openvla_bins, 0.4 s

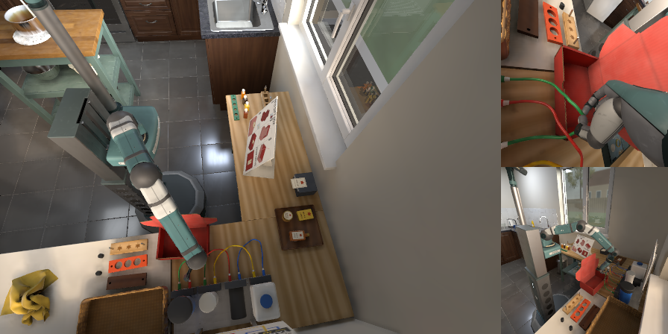R -252 405 1074, 21 50 84, -73 -48 48, 0, tips 17 36 106, 19 52 108, 6 45 63. Base. Camera 2037, 6 -44 -89

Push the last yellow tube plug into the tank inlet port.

121 128 128 128 130 130 0 128 128 128 128 128 128 128 128 128 128 128 128
